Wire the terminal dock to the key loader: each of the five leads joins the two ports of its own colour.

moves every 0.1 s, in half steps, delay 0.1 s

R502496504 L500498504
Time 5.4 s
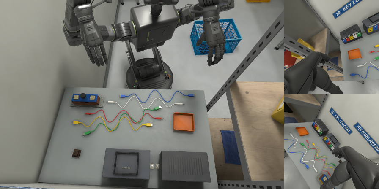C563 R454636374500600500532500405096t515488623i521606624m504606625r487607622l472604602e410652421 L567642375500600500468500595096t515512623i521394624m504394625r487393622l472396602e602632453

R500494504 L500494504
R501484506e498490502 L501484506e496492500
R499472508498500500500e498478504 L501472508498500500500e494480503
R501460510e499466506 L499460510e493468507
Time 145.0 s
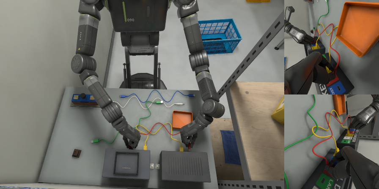C563 R481709287481575437598521496000t523539624i516556625m506545563r490543556l478542551e423665379 L554709289509570429598480492000t511463625i516444626m506456566r490458558l479460553e574678393

R498502502e492498501
hold
hold
hold
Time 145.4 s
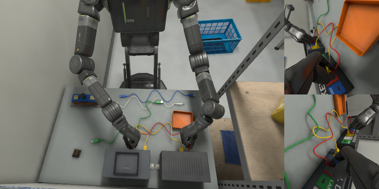C563 R481709287481575437598521496000t522539624i516557625m506545563r490543556l478542551e422664379 L554709288509570429598479492000t511463625i516444626m506456566r490458558l479460553e574679393

R500500502t499514495i503486495
R500498504t501500500i500499500
Rt500499500i500501500
R499498506t500499500i499501500
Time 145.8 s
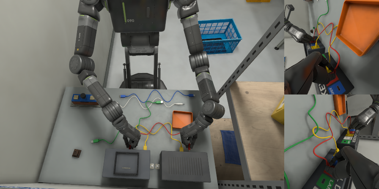C563 R481709287481575436598521496000t522537624i516558626m506545563r490543556l478542551e422665379 L554709288509570429598479492000t511463625i516444626m506456566r490458558l479460553e574679393

R499498508t500499499i500502499
Rt500499499i500502499
Rt497494500i499506500m500498503r500499502l500499501
Rt495493500m500500504r500498506l501498505
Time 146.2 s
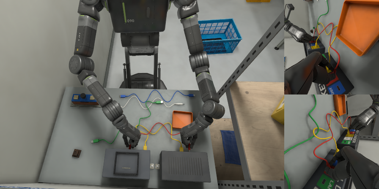C563 R481709288481575436598521496003t521534624i516561625m506545564r490543557l478541551e421665379 L554709288509570429598479492000t511463625i516444626m506456566r490458558l479460553e574679393

Rt495495500i499503500m500499507r500499505l500499504
Rt496498500m500500504r500499503l500499503
Rr500500502l500500502
R498498504t498504500i500496500m500500505r500499505l501499504
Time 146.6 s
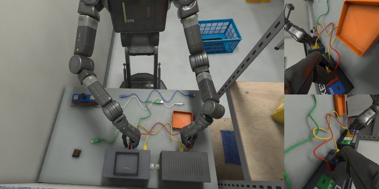C563 R481709288481575437598521496010t516529624i515564625m507544569r490541562l478540556e421665379 L554709288509570429598480492000t511463625i516444626m506456566r490458558l479460553e574679393

R499500508
R499500510
R499500508t500503500i501496500
Rt500503500i500496500
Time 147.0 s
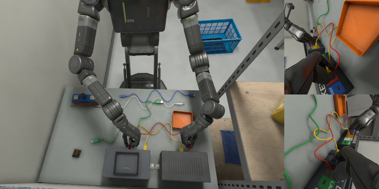C563 R481709289481575436598521496003t515533624i516560625m507544574r490540566l479539559e420665380 L554709288509570429598480492000t511463625i516444626m506456566r490458558l479460553e574679393

Ri500496500
Rt500503500
Rt500503500i500501500
Rt500505499i501493498m500500499r500500499
Rt501510496i502487495m500500497r500500497l500500498
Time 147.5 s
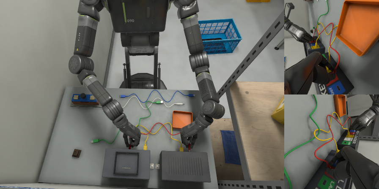C563 R481709289481575436598521496000t515536624i516558626m507544574r490540566l479539559e420665380 L554709288509570429598480492000t511463625i516444626m506456566r490458558l479460553e574679393

Rt502513495i503484494l501500497
R498498502t502513495m500500497r500500497
Rt502515495i503485494m500500497r500500497l501501497
Rt501511496i502489496r500500498l500500498
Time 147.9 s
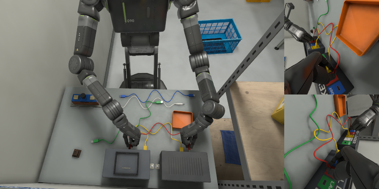C563 R481709289481575436598521496000t515537624i517556625m507544570r490540562l479539556e420665380 L554709288509570429598480492000t511463625i516444626m506456566r490458558l479460553e574679393

Rt500504499i500496499m500500501r500500501l500500501
R500498504t500499500i499500500
Rt500498500i499501500
Rt500498500i500502500
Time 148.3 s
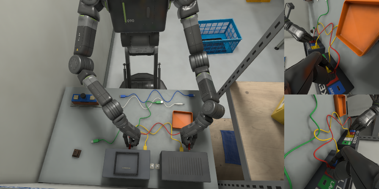C563 R481709289481575436598521496001t515535624i516557625m507544571r490540563l479539557e420666380 L554709288509570429598480492000t511463625i516444626m506456566r490458558l479460553e574679393

R496500504t500498500i500502500
R494504505500502498500t501496500i500504500
Rt500497500
hold
Ri500502500m500500501r500500501l500500501
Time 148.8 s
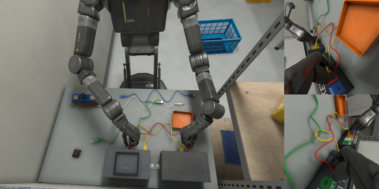C563 R481710290481575437598520495007t515531624i516561625m507544571r490540563l479539557e420666381 L554709288509570429598479492000t511463625i516444626m506456566r490458558l479460553e574679393

Rt500499500i499502500m500500502r500500502l500500502
Ri499502500
Rt500504500i500496500m499499502r500500502l500500502
R500496500
R502494498
Rt500503500i501495500
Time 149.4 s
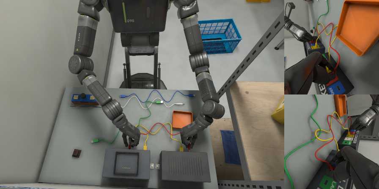C563 R481710289481575437598520495002t515534624i516559625m506543574r491540566l479539560e420666380 L554709288509570429598479492000t511463625i516444626m506456566r490458558l479460553e574679393

Rt500503500
R498498502t500499500i500497500
Rt501507498i501493497m500500499r500500499l500500499
Rt501515495i502486494m501500497r500500497l500500497
Rt502521492i504480491l501500497
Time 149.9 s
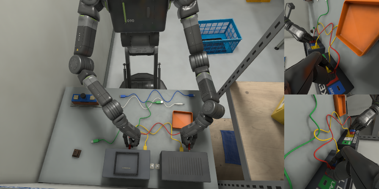C563 R481710289481575437598520495000t516535624i516556625m506543574r491540566l479539559e420666380 L554709288509570429598480492000t511463625i516444626m506456566r490458558l479460553e574679393

Rm500500497r500500497
Rt502520492m500500497r500500497l501501497
Rm500500497
Rt502519493m500500497r499500497
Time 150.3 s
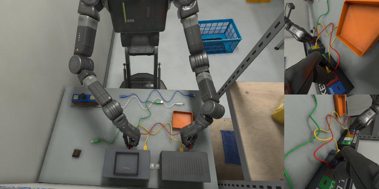C563 R481710289481575437598520495000t515537624i516556625m506544569r491540561l479540555e420666380 L554709288509570429598480492000t511463625i516444626m506456566r490458558l479460553e574679393

Rt503523491i505477489m500500497r499500497l500500498
R498498502t504532484i507468482m500500497l500500498
R496496500t504533483i507467481m500500497r500501497l500500498
R496496496t504534482i507466480m500500497l500501498
R495496492
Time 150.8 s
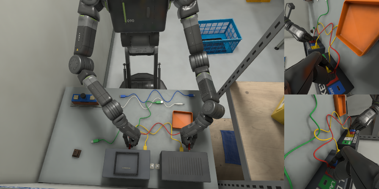C563 R481710289481575437598520495000t515538623i516555625m507544565r490540558l479540552e420666380 L554709288509570429598480492000t511463625i516444626m506456566r490458558l479460553e574679393

R495496488
R494496484t504533483m500501499r500501499l500501499
R494496481
R492496477
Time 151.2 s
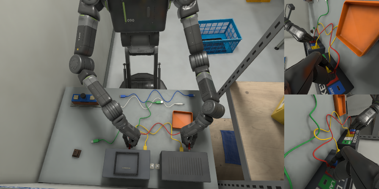C563 R481709289481576437598520495000t517538623i517555625m507544564r490541556l478541551e422665379 L554709289509570429598480492000t511463625i516444626m506456566r490458558l479460553e574678393

R489496473r499502499
R487498471
R487500473
hold
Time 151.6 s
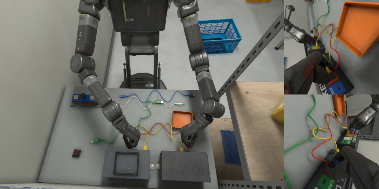C563 R481709288482576438598520496000t520538623i517554625m507545563r490543556l478542551e423664379 L554709289509570429598480492000t511463625i516444626m506456566r490458558l479460553e574678393

R487502475
R488502477
R493502489
R496502498
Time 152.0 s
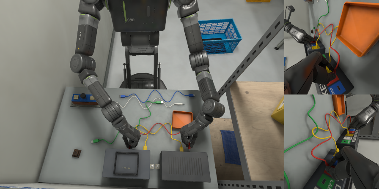C563 R481709288482576437598520496000t521538623i517554625m507545563r489543556l478542551e423664379 L554709289509570429598480492000t511463625i516444626m506456566r490458558l479460553e574678393

R496502500
Rt499529485i505472484
hold
Rt500529486r500500501l500500501
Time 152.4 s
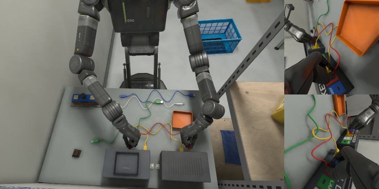C563 R481709288481575437598520495000t520538623i517554625m507545563r489543556l478542551e421665379 L554709288509570429598480492000t511463625i516444626m506456566r490458558l479460553e574678393

hold
R496500498t499515494i502485493
R498498502t500501500i499500500r500500499l500500499
Rt500499500i500501500
R500496502t500499500i500501500
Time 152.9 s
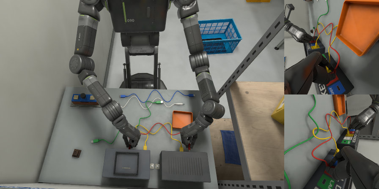C563 R481709288481575437598520495000t520536624i516556625m507545563r490543556l477542551e421665380 L554709288509570429598480492000t511463625i516444626m506456566r490458558l479460553e574679393

R499500506t500499499i500501499
R497504510t500498500i500502500
R497506512t498494500i500507500m500500502r500500503l501500501
R497504510t496494500i499508500m500499507r500499503l501498505
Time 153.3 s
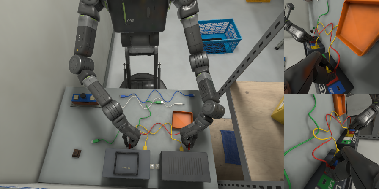C563 R481709289481575437598520495002t519534624i516558625m507545563r490543556l477542550e420666380 L554709288509570429598480492000t511463625i516444626m506456566r490458558l479460553e574679393

Rt496496500i499506500m500500505r500498507l501498504
Ri499502501m500500503r500499504l501498506
Rt499500501m500499504
Rr500498503l500500503
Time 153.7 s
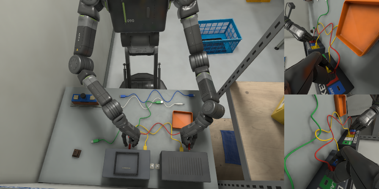C563 R481710290481575437598520495011t516529624i515565625m507544569r490541562l478539556e420666381 L554709288509570429598479492000t511463625i516444626m506456566r490458558l479460553e574679393

R499496512m500499504r500498503l500500502
R500496520r500499503
R500498520m499501502l501500501
Rr500501502l501500501
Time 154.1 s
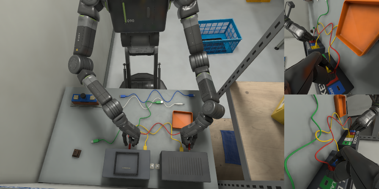C563 R481710292481575437598520495009t516529625i515565626m507543573r490540565l478539559e418667382 L554709288509570429598480492000t511463625i516444626m506456566r490458558l479460553e574679393

hold
Rr500500501
hold
hold
R497498494494498501500
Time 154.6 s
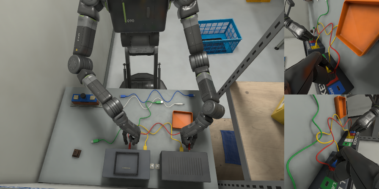C563 R481710292481575437598520495010t516529625i515565626m506544574r490540566l479539560e418667382 L554709288509570429598480492000t511463625i516444626m506456566r490458558l479460553e574679393

R497498488488496501500
R496500484486496501500
R496500484486496501500
R496500484486496501500
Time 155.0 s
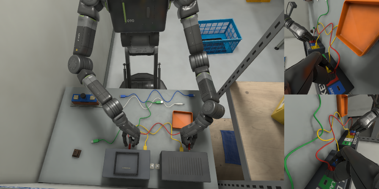C563 R481710289482570431598521496010t516529625i515565626m506544574r490540566l479539560e418668382 L554709288509570429598480492000t511463625i516444626m506456566r490458558l479460553e574679393

R497500486486496501500
hold
R500498498
hold
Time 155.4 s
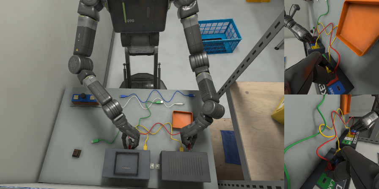C563 R480710287483565426598521496010t516529625i515565626m506544574r490540566l479539560e418668382 L554709288509570429598480492000t511463625i516444626m506456566r490458558l479460553e574679393

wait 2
R500496502t500506500i501494500
hold
R500496502t499506500i500493500
Rt499506500i500493500
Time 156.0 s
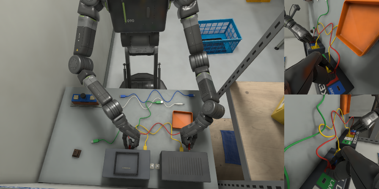C563 R481710287483565426598521496002t515534625i516559626m506544574r490540566l479539560e419668382 L554709288509570429598480492000t511463625i516444626m506456566r490458558l479460553e574679393

Rt499501500i500494500
Rt500504498i501495498
Rt501509496i502492496m500500498r500500498l500500498
Rt501514495i502489495m501500497r500500497
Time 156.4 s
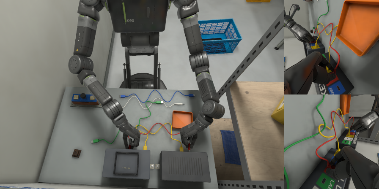C563 R481710287483565426598521496000t515535624i516557626m506544574r490540566l479539559e419668382 L554709288509570429598480492000t511463625i516444626m506456566r490458558l479460553e574679393

Rl501500497
Rt501512496m500500497r500500497
Ri502488496m500500497r500500497l501501497
Rm500500497
Rm500500497r500500497l500500498
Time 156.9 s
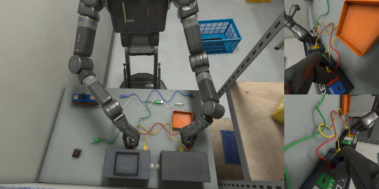C563 R481710287483565426598521496000t515536624i516557626m506544569r490540561l479540555e419668382 L554709288509570429598480492000t511463625i516444626m506456566r490458558l479460553e574679393

Rm500500497l500500498
Rm500500497r500501497l500500498
R500496504
Rm500500497r500501498l500501498
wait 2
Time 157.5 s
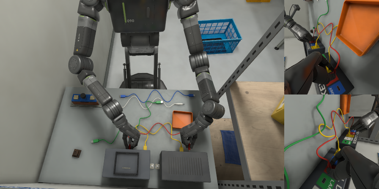C563 R481710287483565426598521496000t515536624i516556626m507544564r490541557l478541552e419668382 L554709288509570429598479492000t511463625i516444626m506456566r490458558l479460553e574679393

Rt503521492i504480491r500502500
R500496502t504533485i506468483m500500501
R500496498t505537481i508464479m500501500r499502499
R498496496t505537480i508464478l500501500
R497496492m500501499
R497496490
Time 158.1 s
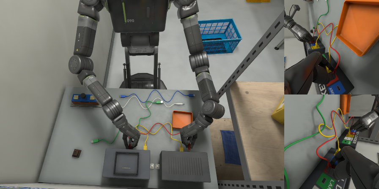C563 R481710286483566426598521496000t515537624i516556625m507545564r490543557l478542551e419668382 L554709288509570429598479492000t511463625i516444626m506456566r490458558l479460553e574679393

Rt505536481
hold
hold
R495496490t505539478i509461475r500500499l500500499
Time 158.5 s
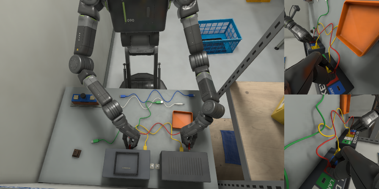C563 R481710286483566427598521496000t517537624i516556625m507545563r489543557l478542551e420668382 L554709288509570429598480492000t511463625i516444626m506456566r490458558l479460553e574678393

R495496488t505540477i509461474
R494496484
Rt504540477
R494496484
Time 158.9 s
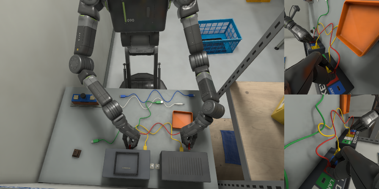C563 R481710286483566427598521497000t518537624i516556625m507545563r490543556l478542550e420667381 L554709289509570429598479492000t511463625i516444626m506456566r490458558l479460553e574678393

hold
hold
R492498485
R490496483
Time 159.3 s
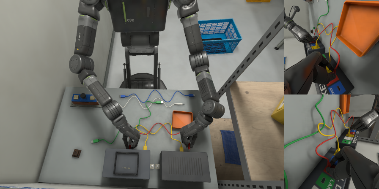C563 R481710286483566427598521497000t518537624i516556625m507545563r490543556l478542550e420667381 L554709289509570429598479492000t511463625i516444626m506456566r490458558l479460553e574678393

R490496481
R490496479
hold
hold
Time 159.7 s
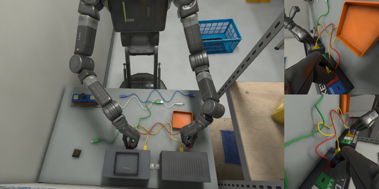C563 R481710285483566427598521497000t519537624i516556625m507545563r490543556l478542550e420667381 L554709289509570429598480492000t511463625i516444626m506456566r490458558l479460553e574678393

hold
R493498489t502537480i508464478
R496498496t501534482i507466480
R496498502t501532484i507468482
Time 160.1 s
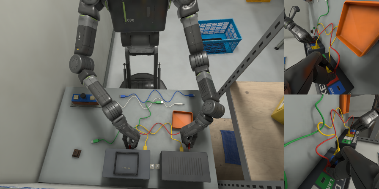C563 R481710285483566427598521497000t519537624i516555625m507545563r490543556l478542550e420667381 L554709289509570429598480492000t511463625i516444626m506456566r490458558l479460553e574678393

R498498504498502500500t501531485i506470484
R498498504t501530486i506471485
hold
Rt502529486i506472485
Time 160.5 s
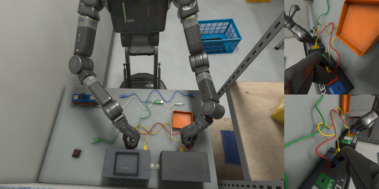C563 R481710286483565426598521496000t518537624i516556625m507545563r490543556l478542550e419668382 L554709288509570429598479492000t511463625i516444626m506456566r490458558l479460553e574679393

Rt502529487i506472486
Rt502528487
R498498504t502531485i506469484
R497496506t503532484i507469483
R495496507
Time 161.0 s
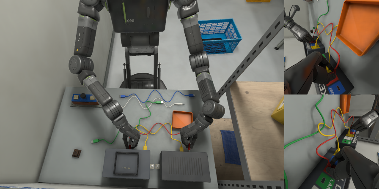C563 R481710286483565426598521496000t517537624i516556626m507545563r490543556l478542550e419668382 L554709288509570429598480492000t511463625i516444626m506456566r490458558l479460553e574679393

Ri507468482
hold
hold
R496498502t505539478i509462476
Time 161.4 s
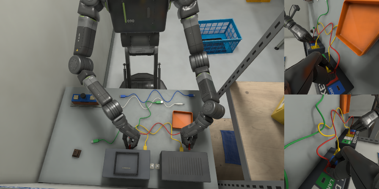C563 R481710286483565426598521496000t517537624i516556626m507545563r490543556l478542550e419668382 L554709288509570429598480492000t511463625i516444626m506456566r490458558l479460553e574679393

R498498498t506540477i509461474
R497496494t506541476i509460474
R497496490
R495498486
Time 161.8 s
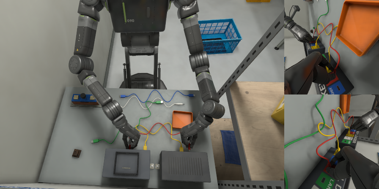C563 R481710286483566426598521496000t518537624i516556625m507545563r490543556l478542550e420668382 L554709289509570429598479492000t511463625i516444626m506456566r490458558l479460553e574679393

R494498484
R494498483
R494498481
R492498481
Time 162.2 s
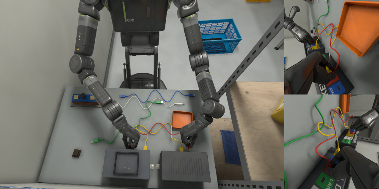C563 R481710285483566427598521496000t519537624i516556625m507545563r490543556l478542550e421667381 L554709289509570429598480492000t511463625i516444626m506456566r490458558l479460553e574678393

Rt502540476
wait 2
R495498490t501537480i507464477
R496498498t501534482i507466480
R496498502t500532484i506468482
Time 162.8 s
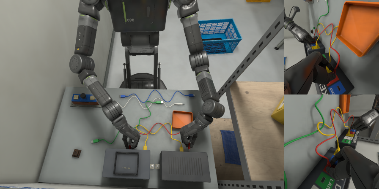C563 R481710285483566427598521496000t519537624i517556625m507545563r490543556l478542550e420667381 L554709289509570429598480492000t511463625i516444626m506456566r490458558l479460553e574678393

R498498504t501531485i506469483
R498498504t501530486i506471484
Rt501530486i505471485
Rt502529487i506472486
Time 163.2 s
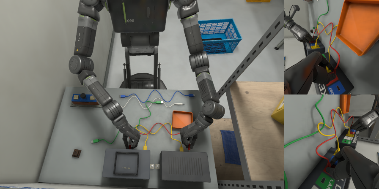C563 R481710286483565426598521496000t518537624i516556625m507545563r490543556l478542550e419668382 L554709288509570429598480492000t511463625i516444626m506456566r490458558l479460553e574679393

hold
Ri505473486
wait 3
R496498502
hold
hold
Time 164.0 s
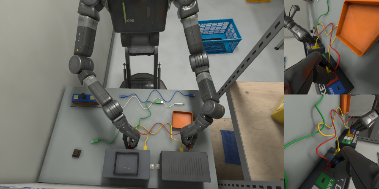C563 R481710286483565426598521496000t517537624i516556626m507545563r490543556l478542550e419668382 L554709288509570429598480492000t511463625i516444626m506456566r490458558l479460553e574679393

Rt501515495i502486495
R498498502t500499500i500499500
Ri500501500
Rt500498500i500501500
Ri500501499
Rt500498500i500502500
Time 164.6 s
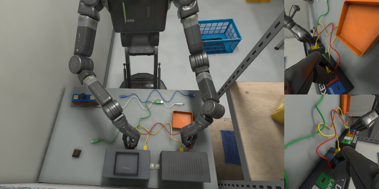C563 R481710286482565426598521496003t517534624i516559626m507545563r490543556l478542550e419668382 L554709288509570429598480492000t511463625i516444626m506456566r490458558l479460553e574679393

Rt499495500i499506499m500498503r500499504l501499503
Ri499507499m500499504l500499503
Rt498496500i499504500m500499507r500498507l501498506
Rm500500504l500499503
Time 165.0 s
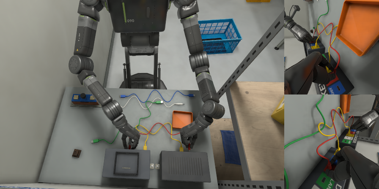C563 R481710286482565426598521496010t516530624i515565625m507544567r490542560l478541554e419668382 L554709288509570429598479492000t511463625i516444626m506456566r490458558l479460553e574679393

Rt499500500r500500503
Rm500500502r500500502l501499503
R500498504r500500502
Rm500500502r500499503
R499498506m499500502l500500502
